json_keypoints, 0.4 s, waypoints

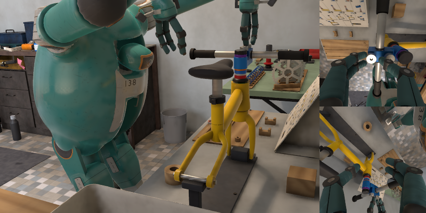R 319 -49 392, 16 22 -96, -81 59 0, 58, tips 0 -38 145, 12 37 147, -12 37 147. L 470 170 387, 0 -1 -100, 0 -100 1, 26, tips 0 22 146, 12 -21 146, -12 -21 147. Base. Camera 743 -920 522, -47 83 -30, 88 47 -6
{"right": {"points": [299.2, -75.5, 507.7, 350.4, -72.3, 392.3, 287.0, -26.5, 392.0], "thumb": [0.0, -38.0, 145.4], "index": [11.5, 37.4, 146.9], "middle": [-11.5, 37.1, 146.7]}, "left": {"points": [469.8, 170.3, 507.4, 469.7, 146.5, 387.5, 469.7, 192.8, 387.3], "thumb": [0.0, 22.0, 145.6], "index": [11.5, -21.3, 146.4], "middle": [-11.5, -21.3, 146.6]}, "base": [0.0, 0.0, 0.000]}

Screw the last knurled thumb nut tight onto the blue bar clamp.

{"right": {"points": [299.3, -75.4, 506.9, 350.0, -72.1, 391.5, 287.1, -26.6, 391.2], "thumb": [0.0, -37.4, 145.4], "index": [11.5, 37.4, 147.0], "middle": [-11.5, 37.5, 146.8]}, "left": {"points": [471.1, 171.0, 506.2, 488.8, 156.1, 386.2, 452.7, 184.7, 386.2], "thumb": [0.0, 22.3, 145.6], "index": [11.5, -21.4, 146.3], "middle": [-11.5, -22.0, 146.6]}, "base": [0.0, -0.1, 0.000]}
